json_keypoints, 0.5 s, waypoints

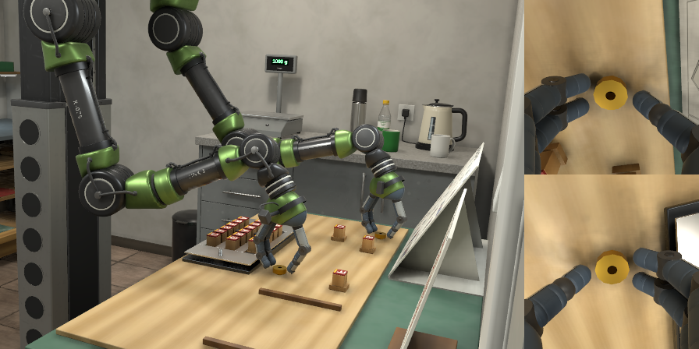R 557 -123 35, -4 1 -100, -99 13 4, 35, tips 0 -26 146, 12 26 147, -12 25 147. L 696 241 35, -4 2 -100, 95 -31 -4, 36, tips 0 27 145, 12 -26 147, -12 -26 146. Base. Camera 937 -1173 442, -37 91 -19, 92 39 5
{"right": {"points": [561.9, -123.7, 155.0, 584.5, -126.7, 34.1, 530.3, -119.4, 36.2], "thumb": [0.0, -26.2, 145.7], "index": [11.5, 26.3, 146.6], "middle": [-11.5, 25.0, 147.0]}, "left": {"points": [700.9, 238.8, 154.4, 722.9, 232.0, 33.4, 669.9, 249.5, 35.7], "thumb": [0.0, 26.8, 145.4], "index": [11.5, -26.0, 146.5], "middle": [-11.5, -26.3, 146.5]}, "base": [0.0, 0.0, 0.000]}

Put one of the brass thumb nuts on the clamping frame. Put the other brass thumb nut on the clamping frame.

{"right": {"points": [561.8, -123.9, 147.4, 575.4, -125.7, 26.8, 539.6, -120.8, 28.1], "thumb": [0.0, -16.8, 145.6], "index": [11.5, 16.9, 146.6], "middle": [-11.5, 13.9, 147.1]}, "left": {"points": [701.1, 238.6, 147.1, 710.2, 236.2, 26.7, 683.4, 245.0, 27.8], "thumb": [0.0, 17.4, 145.4], "index": [11.5, -16.6, 146.5], "middle": [-11.5, -17.0, 146.5]}, "base": [0.1, 0.0, 0.000]}
